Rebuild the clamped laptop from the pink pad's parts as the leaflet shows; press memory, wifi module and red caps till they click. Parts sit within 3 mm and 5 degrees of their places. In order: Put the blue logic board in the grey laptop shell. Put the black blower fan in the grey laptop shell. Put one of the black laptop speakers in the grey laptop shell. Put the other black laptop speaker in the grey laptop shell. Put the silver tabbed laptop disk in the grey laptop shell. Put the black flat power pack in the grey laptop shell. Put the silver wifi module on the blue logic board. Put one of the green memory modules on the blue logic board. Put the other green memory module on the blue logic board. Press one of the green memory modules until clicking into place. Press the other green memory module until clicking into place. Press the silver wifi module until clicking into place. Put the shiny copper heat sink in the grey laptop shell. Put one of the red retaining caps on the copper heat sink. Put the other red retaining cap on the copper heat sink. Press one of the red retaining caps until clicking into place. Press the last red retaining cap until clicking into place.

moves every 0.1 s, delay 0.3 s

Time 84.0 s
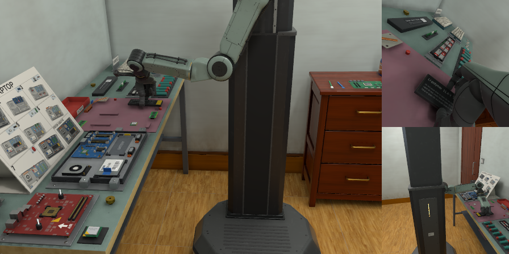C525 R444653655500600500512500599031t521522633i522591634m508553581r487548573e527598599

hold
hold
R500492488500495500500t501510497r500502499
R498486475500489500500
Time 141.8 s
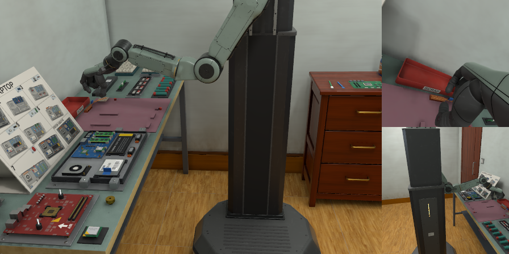C525 R394635636482598511416479551013t522533629i523580631m508552590r487548579e514599601

R493515526500492503500t500504500m500500501r500500501
R496511514500496502500t500500499i500499499
Rt500501499i501496498m500500498r500500498
Rt500501500i500499500m500501500r500499500
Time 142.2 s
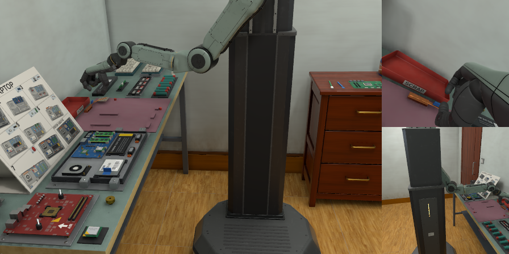C525 R388639657475597508408474528012t522533629i523576631m508552589r487549579e509593614

Rt500500501m500500501
Ri500502501r500500501
R497505497t500502500i500501500
R493511494t500502500
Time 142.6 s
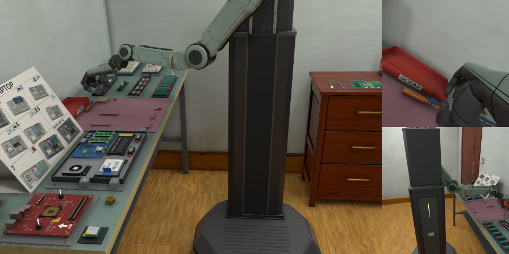C525 R387643662473596506407472523007t522536628i524573630m508552588r487548579e508591617

R492514493500500499500
R494514494
R497511497
R500509499
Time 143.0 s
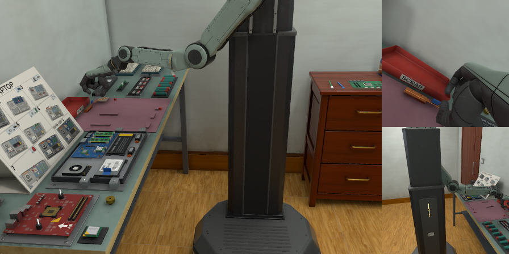C525 R386644661473596506407472523007t522537629i524575631m508552590r487548580e507591617

R500506500
R500505500
hold
R500501500
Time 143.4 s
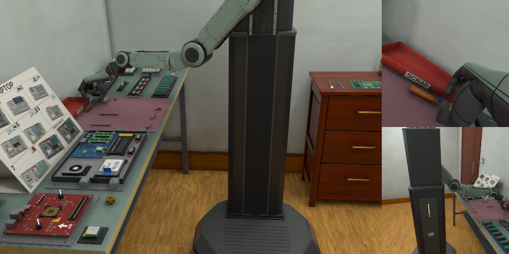C525 R384651660474596506406473523007t522538629i524575631m508552590r487548580e504589617

hold
hold
R500499500i500499500
R501498500t500503500i500496500
Rt500504500i501495500
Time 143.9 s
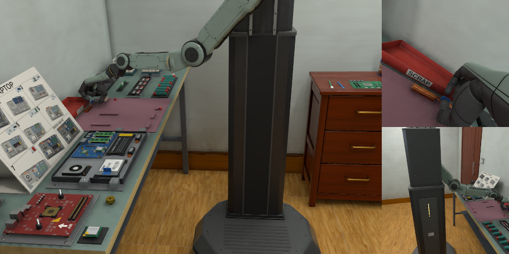C525 R383652659474596506407473523007t522538629i524575631m508552590r487548580e504589617

Rt500504500i501495500
Rt500503500i501495500
Rt500503500i500495500
Rt500503500i500495500
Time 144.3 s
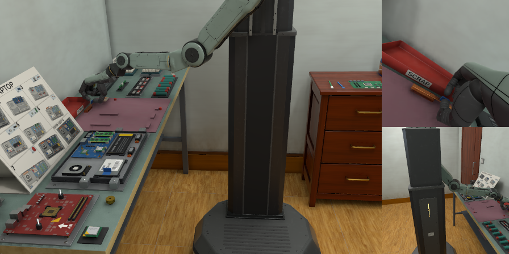C525 R384651659474596506407473523001t522541629i524571631m508552590r487548580e504589617

Rt500504500i500495500
Rt500504500i500500499
Rt500504500i500502500
Rt500503498i501496498m500500499
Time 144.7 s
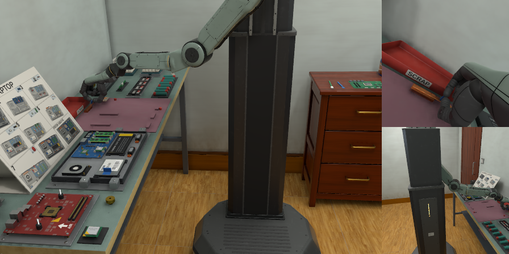C525 R384652660474596506407473523000t522544629i525566631m508552590r487548580e504589617

Ri501494498m500500498r500500498
R499498500500500499500i501493498m500500497r500500497
R499495500499500496500t501504497m500500497r500500497
R498490500498500491500t501505497i501494497m500500497r500501497
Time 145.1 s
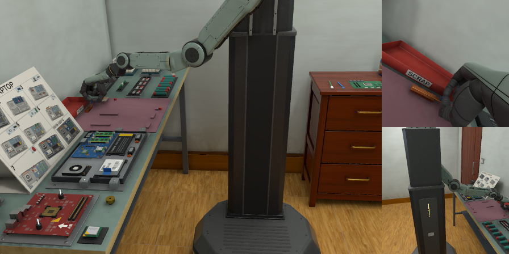C525 R384651659474596506407473523000t522547629i525565631m508552589r487548580e504589617

R497486501497500487500t501507497m500500497
R497484501496500484500i501493496
R497484501496500484500t501508496m500500498r500500499
R498488500498500491500
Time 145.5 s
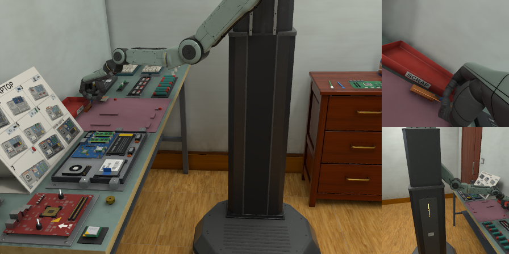C525 R383649659483598504404482523000t522545629i525563631m508552585r487549575e502586618

R500495500500500497500t502510495i502492495r500500498
hold
Rt502511494i502490494m500501499
R501499498
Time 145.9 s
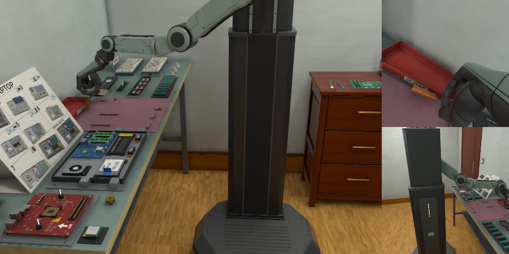C525 R383644660500600500403500524000t522545629i525563631m508552583r487549574e491575621

R504494488
R509489476499500499500t501512493i501489493m500500498r500501499
R514489463
R516491454498500499500t501513492i501488492r500501498
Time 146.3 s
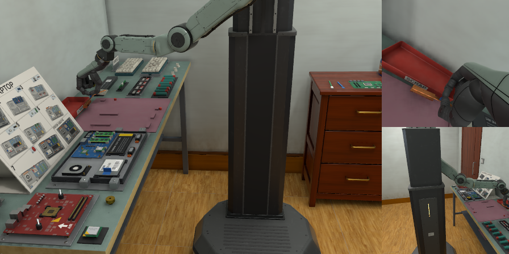C525 R384643659500600500403500524000t523546629i526563631m508553582r487549573e492575621

R518494446
R517495442498500498500t502514492i502487492m500500499
R517497439498500498500
R515497439497499498500t503515491i502486490m500500498r500500499
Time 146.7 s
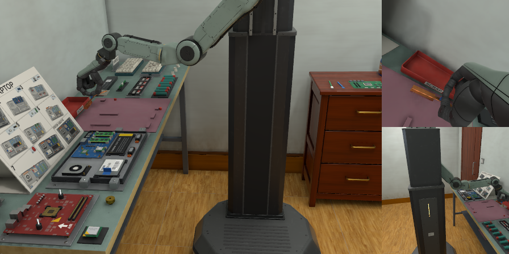C525 R389639644501600499403501524000t523546629i526563631m508553580r487550572e499586612

R514498439
R512498439498500498500t504517490i504485489r500500499
R510500438497500498500i503484489
R508500438
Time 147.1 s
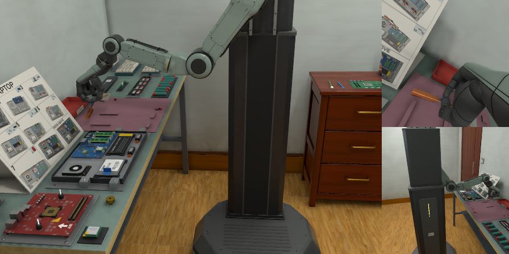C525 R395637618502600496403503524000t522546629i525563632m508553579r487551570e507595600

R506500438498500498500t504519489i504483489m500501499r499501499
R505500438497500498500t504520487
R503501438t502520488i503485490m500501499r500501499
R501502438498499499500t502516491i503488492r500500499
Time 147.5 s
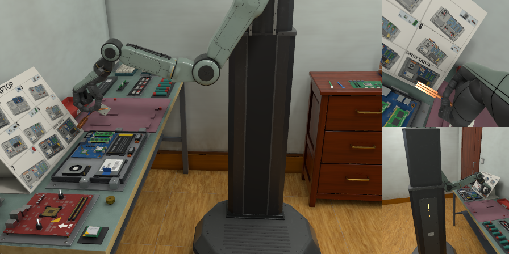C525 R400637588504600493403506524000t523546630i526560629m508553578r487551569e511599590

R499502438497499499500
R497503439497500499500
R495505441498500498500
R494505444498500499500m500499500r500500501
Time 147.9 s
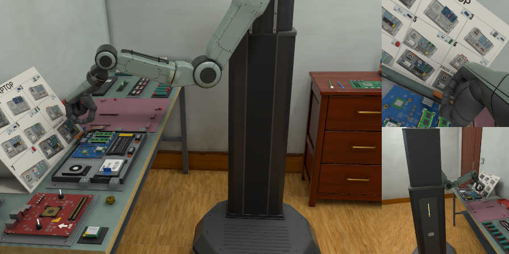C525 R400638560506599490403509523000t522548629i526560629m508554577r486552568e510598579

R494506452t502514492i502490493m500500499r500500499
R495508462498500500500t502509494i502493495m500501497r500501497
R496511475t501505497i501497498m500501497
R497512486t500501498i499501500m500501497r500501497
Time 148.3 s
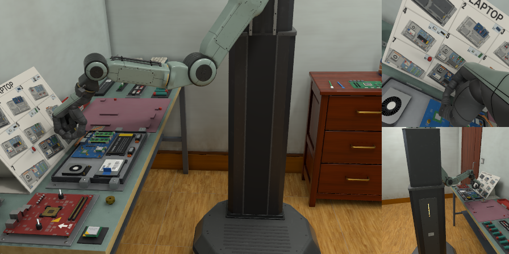C525 R398640534508599487403511523000t522548629i526561629m508554577r486552568e505592569

R499507494t500500499i498502501m500500501r500500501
R500502498t500500499m500499504r500499504
Ri500501500m500498506r500498506
Rm500498505
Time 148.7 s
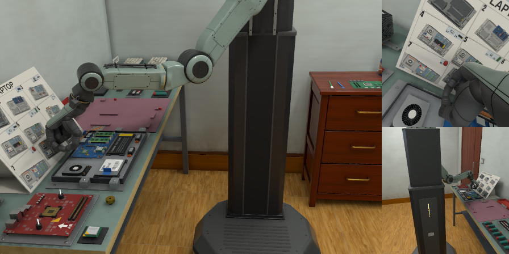C525 R396644524509599486403512523000t522547628i526562629m508555573r486552565e501588563

Rt501507496i501494497m500499504r500499503
R501501500504500500500t502514492i502488493m500500502
R502501500507500500500t502515491i502487492m500501497r500501498
R501503499505500500500t502509495i502493496r500501497
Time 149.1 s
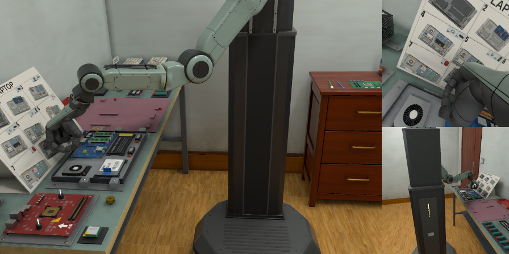C525 R396644524508599486403512523000t522547628i526563629m508553580r486550571e501588562

R500505500t501504497i501497498m500500497r500501497
R500505500t500499500i500502501m500501497r500501497
R500505500t500498500i498503501
R500505500m500500501r500499501
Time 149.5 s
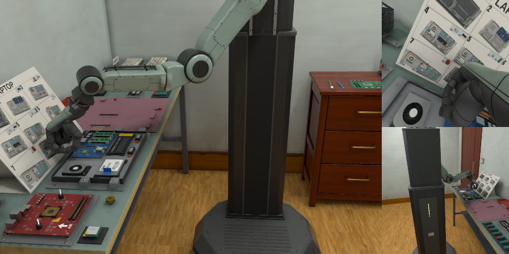C525 R396646524509599492403510523000t522548627i528561628m508554578r486551569e501587561

R500504500t500502499i500498499m500499505r500498504
Rt502510495i502491495m500499505
Rt503516491i503486491m500500501r500500501
Rt502513493i501489493m500500497r500501498
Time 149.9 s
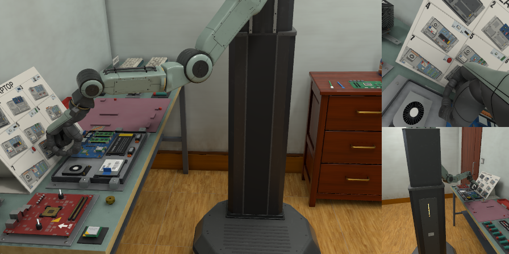C525 R396648524509599492403510523000t522546627i526564629m508554577r486551568e501587561

Rt501507496i500494496r500501497
R500498500t502504497i502496497m500500498
R500490503500498500500t502498499i501503499m500500502r500499501
R500482507501494500500t500486502i498513502m500500507r501498507
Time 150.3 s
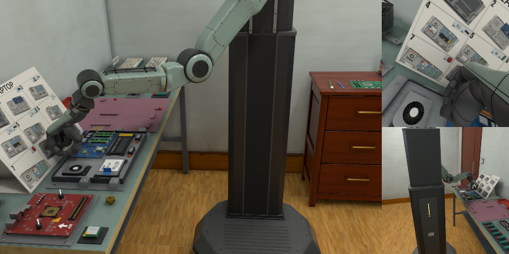C525 R396648524509599492403510523000t521549626i526562628m508553578r486551569e501587561

R499482515503487500500t500479503i498522503m500500507r501498510
R498486522504480501500t500482504i498519503m500500507r500499509
R498490526505476501500t500492501i497510501m500500506
R497492529505474502500i498502500m500499505
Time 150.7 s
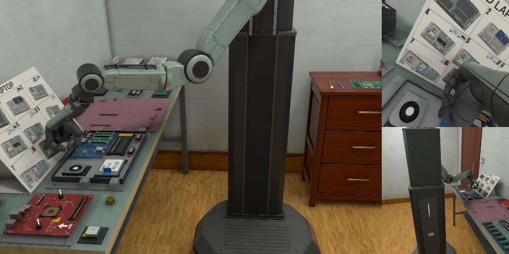C525 R396643526509599494402510517002t522541627i527571629m508553582r487549573e501587562

R497495531505473502500t500501499i499499499
R498497531504472503500
R498497530504473504500t500501500i499498500
R499499531504473504500
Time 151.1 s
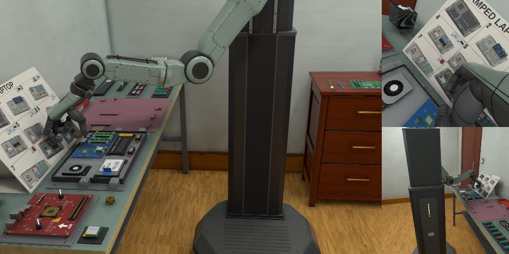C525 R395639539506600505402507481021t522528629i524585631m508552589r486549579e502590569

R499500531504473504500t501501500
R498501531503473504500
R498501531502473505500t500501500
R498502532502472505500t500501500i500499499
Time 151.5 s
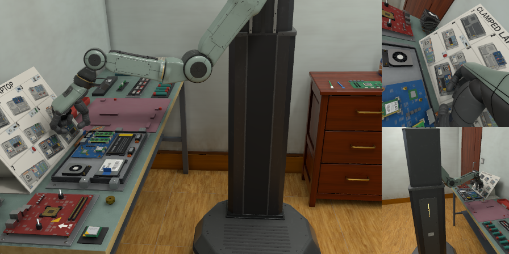C525 R394638553497599512418504443019t522529629i523583631m508552590r486549579e502592578

R499504533502472505500
R498505531501475505500i500499500
R498506528500477505500
R499509523500481504500
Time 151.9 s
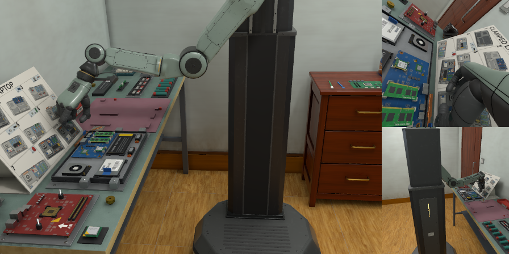C525 R393639567484598512448502414017t522531628i523582630m508552590r486549579e500591587

R499511517500485503500
R500508510500491501500
R500503504
hold
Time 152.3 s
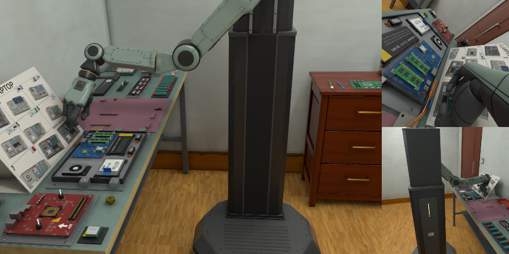C525 R392641577475597506476500403017t522531628i523581631m508552590r486549580e495586595

hold
R502506499501498500500
R504513498501497501500
R504516498501496501500
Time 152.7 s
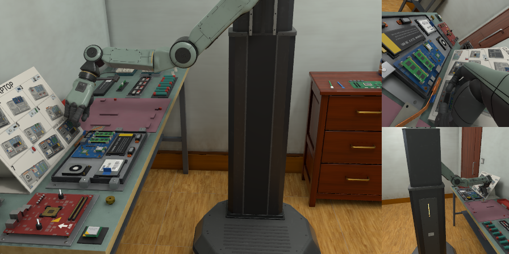C525 R392644579473596504484499401016t522531628i523581631m508552590r486549580e493584597

R503515498501496500500
R502512499
R501511500
R500509500
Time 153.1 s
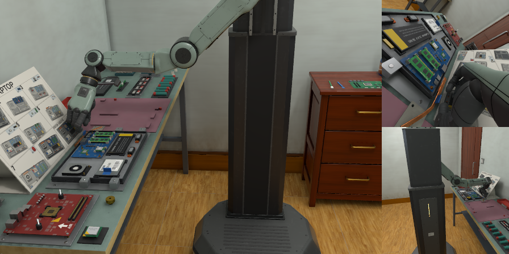C525 R393648579472596504488500401016t522531628i523581631m508552590r486549580e493584597

R500506500
R500503500
hold
hold
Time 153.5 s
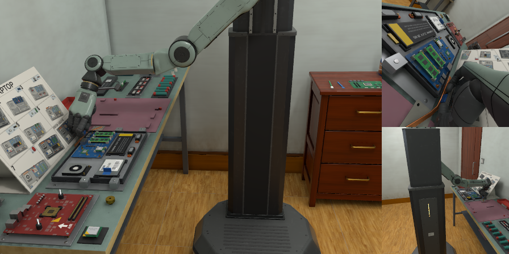C525 R394654579473596504489501401016t522531628i523581631m508552590r486549580e492583597

Rt500501500i500498500
Rt500504500i501495500
Rt500504500
Rt500504500i501495500
Ri500495500
Rt500501500i500495500
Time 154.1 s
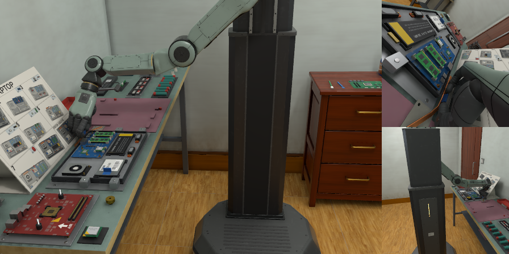C525 R394654579473596504489501401014t522532628i523579630m508552590r486549580e492583597

Rt500500499i500498499
Rt501506497i501494496m500500497r500500498
Rt501512495i502489494m500499496r500500496
Rt501513495i502488494m500500496
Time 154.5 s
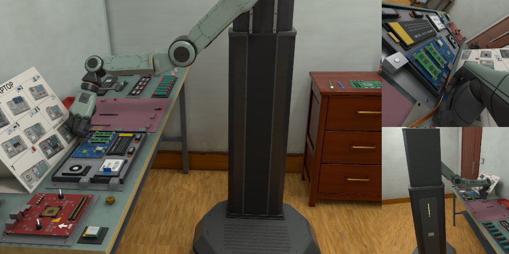C525 R394654579473596504489501401008t522535629i524574631m508552590r486549580e492583597

Rt501513495i502487494m500500496r500500497
R501498500t501514495m500500496r500500497
R500495500i503486494m500500496r500500497
R500491500m500500496r500501497
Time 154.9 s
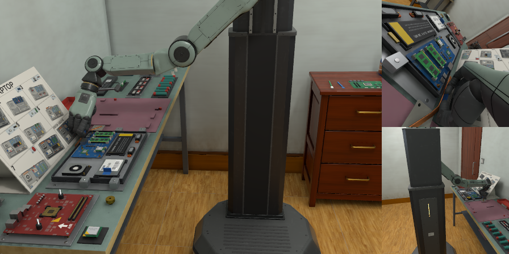C525 R394654579473596504489501401006t522537628i524573630m508552586r486549576e492583597

R500487500m500500496r500501497
R501485500
R501484500t502513494i501486492m500501497r500501497
R500489500
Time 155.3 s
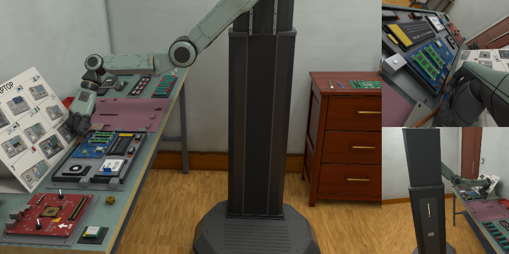C525 R394652579473596504489501401006t522538628i525572631m508552581r486549572e492583597

hold
Rm500501499r500501499
hold
R501498498
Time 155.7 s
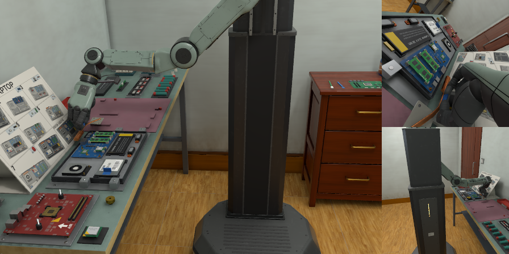C525 R394646579473596504489501401006t522537628i524572631m508553577r486550569e493584597

R501491489
R501484477499500500500
R502485462
R503490451499501499500
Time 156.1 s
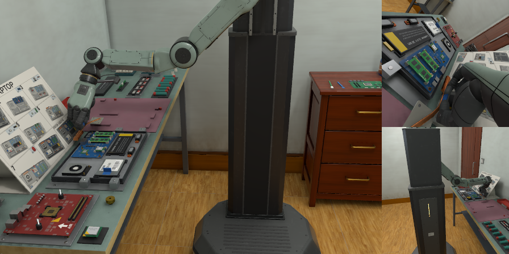C525 R394646578473596504489501401006t522537628i524572631m508554576r486551568e493584597

R503494443498501499500
R502496440498501500500
R503500440498501500500
R503503443498501500500
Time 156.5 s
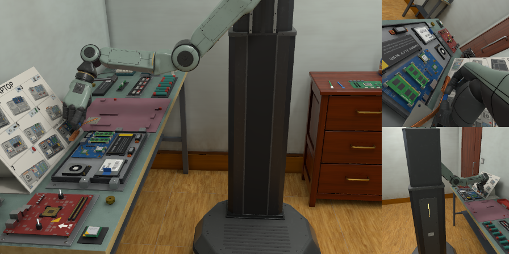C525 R394641566473596503489500401006t522537628i524572631m508554576r486551568e494586590

R503507451498501500500
R502509460
R501512474498500500500
R500513487
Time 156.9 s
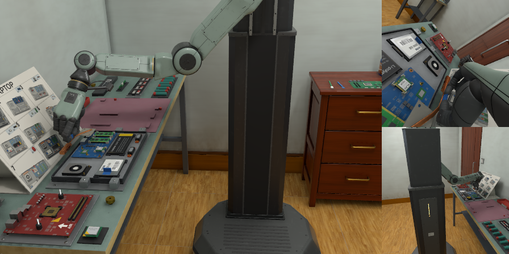C525 R395640537474597501487498401006t522537628i524572631m508554576r486551568e494585579

R501509495
hold
hold
hold
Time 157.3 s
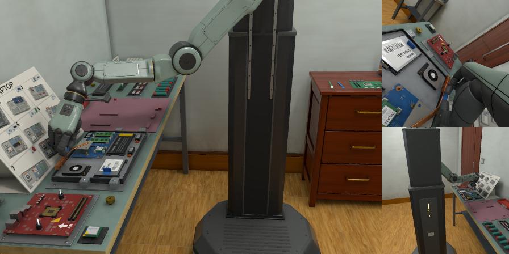C525 R395645524474597500487496401006t522537628i524572631m508554576r486551568e493583573

R499501502499500499500
R499503502499500498500
R499504501
R500504500
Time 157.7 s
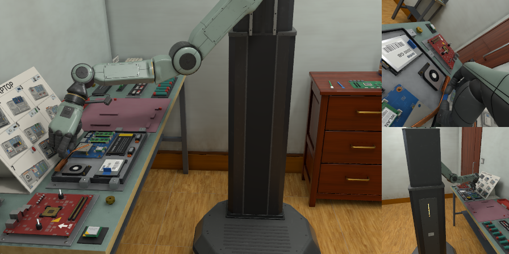C525 R395646524474597499487495401006t522537628i524572631m508554576r486551568e493583573

R500505500
R500505500
R500504500
R500504500
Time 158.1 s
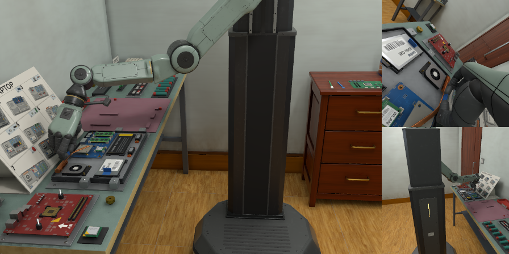C525 R395648524476597498487495401006t522537628i524572631m508554576r486551568e492582573

hold
hold
Rt501510496i502489494
R500499500t501503499i501496498
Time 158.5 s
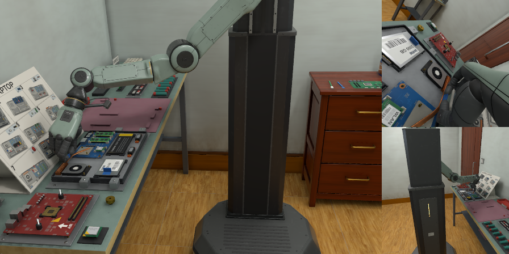C525 R395650524476597498487495401006t522537628i524572631m508554576r486551568e491581573

Rt500499500i500501500
R500498500
R501491501500501500500t500499500
R501484505500502499500t500499500i500500499
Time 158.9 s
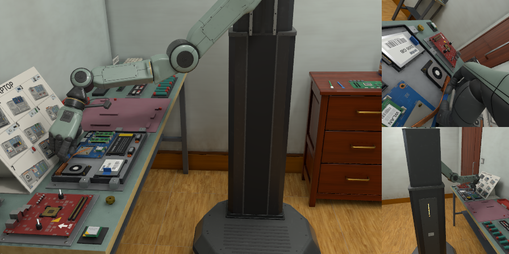C525 R395650524476597498487495401007t522537628i524573631m508554576r486551568e491581573

R501484517500506499500t500497500i500502499
R502488531500512499500t500493500i499508499m500499504r500499503
R504492545500517498500t500496500m500499507r500498507
R505496556500520497500t500499500m500500507r500497508
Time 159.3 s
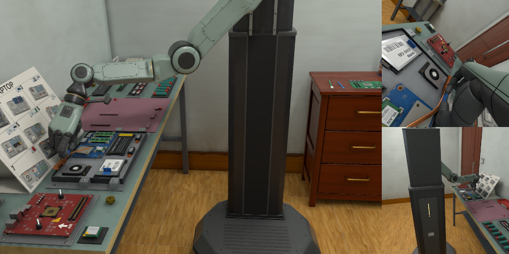C525 R395645526476597499484495401010t522535628i524575631m508554576r486551568e492583574

R506501565500522496500t500502500i502484496m500500507r500499506
R509507572501523495500i504470495m500500506r500500505
R511509576501524494500i507456492m500499505r500500503
R504497565500524497500i501491498
